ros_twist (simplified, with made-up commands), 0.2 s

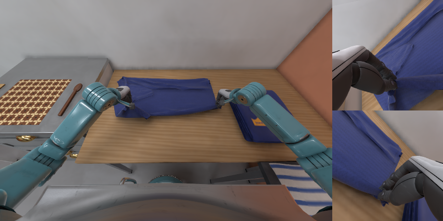R 527 -294 861, 0 0 -100, 100 0 0, 0, tips 15 38 125, 22 50 125, 7 49 125. L 489 186 921, 11 1 -99, -99 0 -11, 0, tips 15 -39 125, 22 -51 126, 6 -50 125. Base. Head 0 55. Camera 139 0 1355, 57 0 -82, 0 -100 0

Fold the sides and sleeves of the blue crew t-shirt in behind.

right_twist: {linear: {x: 0.035, y: -0.001, z: 0.026}, angular: {x: 0.00, y: 0.00, z: 0.00}}
right_gripper: {position: 0.000}
right_thumb: {thumb_x: 0.000, thumb_y: 0.000, thumb_z: 0.000}
right_index: {index_x: 0.000, index_y: 0.000, index_z: 0.000}
right_middle: {middle_x: 0.000, middle_y: 0.000, middle_z: 0.000}
left_twist: {linear: {x: 0.098, y: 0.004, z: 0.064}, angular: {x: 0.00, y: -0.17, z: 0.00}}
left_gripper: {position: 0.000}
left_thumb: {thumb_x: 0.000, thumb_y: 0.000, thumb_z: 0.000}
left_index: {index_x: 0.000, index_y: 0.000, index_z: 0.000}
left_middle: {middle_x: 0.000, middle_y: 0.000, middle_z: 0.000}
cmd_vel: {linear: {x: 0.000, y: 0.000}, angular: {z: 0.00}}
head: {pan: 0.00, tilt: 0.00}
